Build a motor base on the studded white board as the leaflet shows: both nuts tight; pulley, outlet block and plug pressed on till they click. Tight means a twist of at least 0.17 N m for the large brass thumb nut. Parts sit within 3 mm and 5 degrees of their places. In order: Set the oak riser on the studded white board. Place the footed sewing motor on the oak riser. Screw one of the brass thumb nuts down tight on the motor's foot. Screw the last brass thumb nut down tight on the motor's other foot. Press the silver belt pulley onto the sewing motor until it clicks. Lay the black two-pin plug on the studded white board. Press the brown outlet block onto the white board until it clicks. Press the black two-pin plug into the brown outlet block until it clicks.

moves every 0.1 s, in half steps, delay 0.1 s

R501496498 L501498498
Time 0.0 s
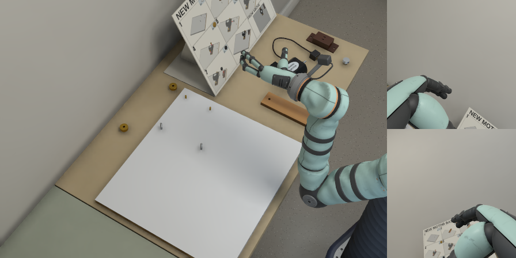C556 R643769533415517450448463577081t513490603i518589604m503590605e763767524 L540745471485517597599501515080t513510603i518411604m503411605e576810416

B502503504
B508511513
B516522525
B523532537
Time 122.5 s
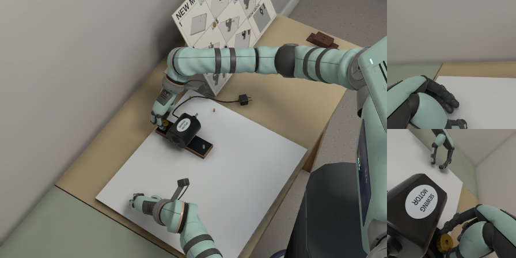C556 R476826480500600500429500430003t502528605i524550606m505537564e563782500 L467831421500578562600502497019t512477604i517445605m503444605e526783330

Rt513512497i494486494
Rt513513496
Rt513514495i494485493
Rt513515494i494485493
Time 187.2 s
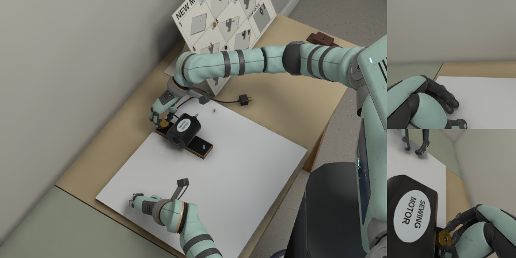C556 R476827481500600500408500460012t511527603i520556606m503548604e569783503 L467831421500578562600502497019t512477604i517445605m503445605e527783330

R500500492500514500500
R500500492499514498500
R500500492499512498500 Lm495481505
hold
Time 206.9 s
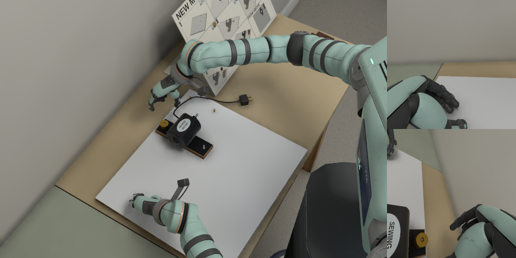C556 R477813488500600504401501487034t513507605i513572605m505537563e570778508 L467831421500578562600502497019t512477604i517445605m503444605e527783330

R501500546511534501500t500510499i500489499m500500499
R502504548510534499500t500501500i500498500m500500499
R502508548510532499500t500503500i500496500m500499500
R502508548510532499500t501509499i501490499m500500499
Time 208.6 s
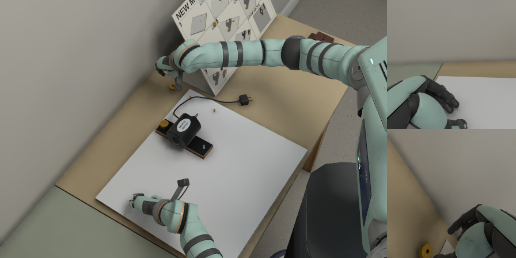C556 R480821519513597520417500555024t512514604i513564606m505536563e567780505 L467831421500578562600502497019t512477604i517445605m503444605e527783330

R501516502502500499500 Lm496483505
R501524504
R501530504
R502536506
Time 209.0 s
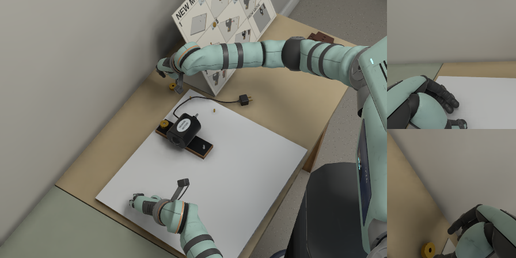C556 R480825519513597520417500555024t512514604i513564606m505536563e568781504 L467831421500578562600502497019t512477604i517445605m503444605e527783330

R504538507
R504534507
R502526506
R501518504
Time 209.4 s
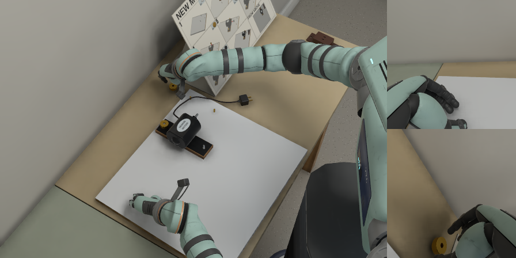C556 R481832521513597520417500555024t512514604i513564606m505536563e568783503 L467831421500578562600502497019t512477604i517445605m503444605e527783330

R500512500
hold
hold
hold
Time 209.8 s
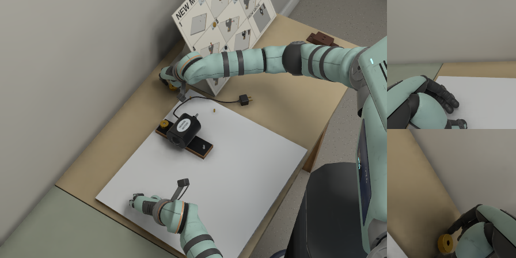C556 R482835521513597521417500555024t512514604i513564606m505536563e569783503 L467831421500578562600502497019t512477604i517445605m503444605e527783330

hold
hold
R498498501
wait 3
R499500498t500506500i499494500
hold
Ri500493500
Rt500504500i500493500
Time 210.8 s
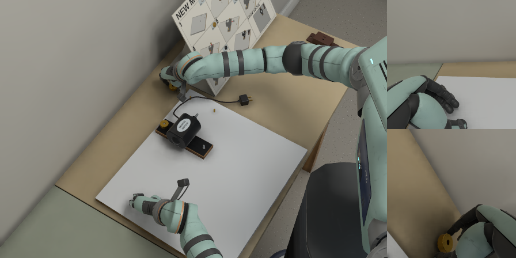C556 R482835521513597521417500555017t513519604i512559606m505536563e569783503 L467831421500578562600502497019t512477604i517445605m503444605e527783330

Rt500504500i500493500
Rt500504500i501493499
Rt500503499m500500499
Rt501510497i502489496m500500498
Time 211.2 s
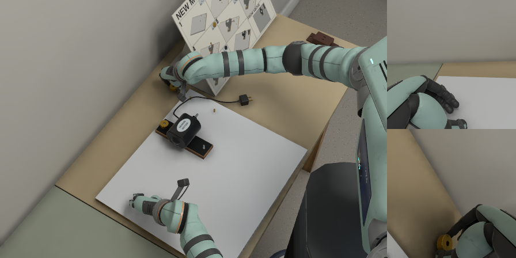C556 R482835521513597521417500555012t512520605i513554606m505536563e569783503 L467831421500578562600502497019t512477604i517445605m503444605e527783330

Rt501516495i502484494m500500497
Rt501517495m500500497
Rt502517495i503485495m500500497
Rm500500497
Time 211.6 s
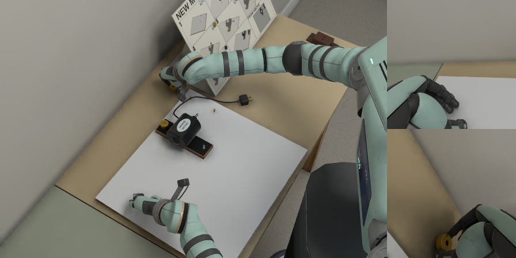C556 R482835521513597521417500555010t512521604i513552605m505536559e569783503 L467831421500578562600502497019t512477604i517445605m503444605e527783330

hold
Ri502484494m500500497
hold
R498496501
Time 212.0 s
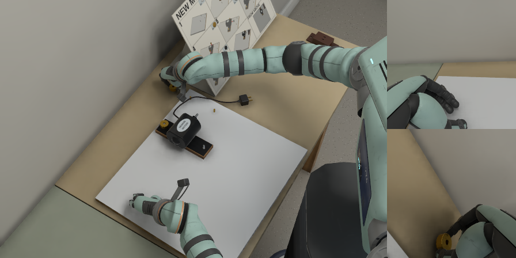C556 R482835521513597521417500555010t513522604i514553606m505537556e569783503 L467831421500578562600502497019t512477604i517445605m503444605e527783330

R498488501t502516496m500500498
R499478496
R502468491500496500500
R506456486500490500500m500501499
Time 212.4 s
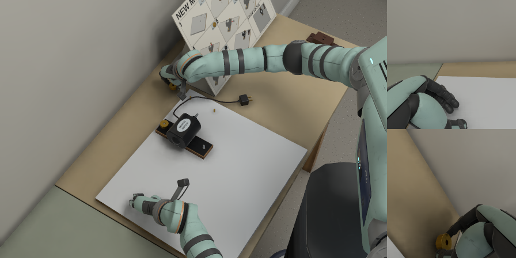C556 R482832521513597521416500555010t513522604i514553605m505537554e570782504 L467831421500578562600502497019t512477604i517445605m503445605e527783330

R512448478499482498500
R517444468499476498500 Lm495483506
R523442460500470500500
R526440455500466500500
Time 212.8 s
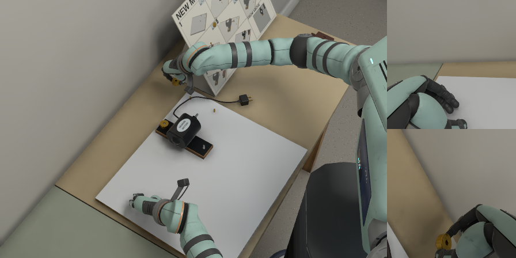C556 R485820516510597522409500542011t513522604i514553605m505537553e576779510 L467831421500578562600502497019t512477604i517445605m503445605e527783330

R527442452499464498500
R525446453499462498500 Lm495482505
R525450453499462498500t503517495
R524454453499462498500
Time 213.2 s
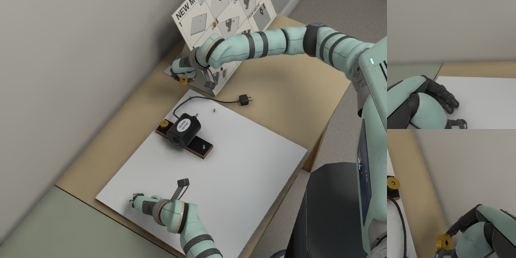C556 R492808506503597525401499515011t513522604i514553605m505538553e583774516 L467831421500578562600502497019t512477604i517445605m503445605e527783330

R522458454499462498500
R520462454499462498500 Lm496482505
R520468456498462499500
R518472457498462499500
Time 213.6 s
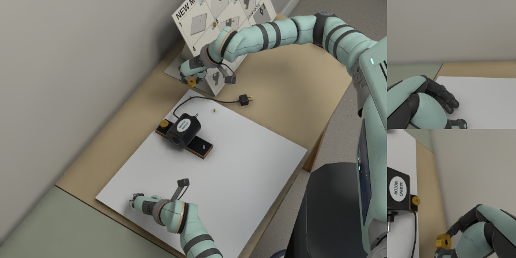C556 R497799496497597525401500486011t514522604i514553605m505538553e587768519 L467831421500578562600502497019t512477604i517445605m503445605e527783330

R516478457499462498500
R515484460499462498500
R513490461498462499500
R511496461498462499500
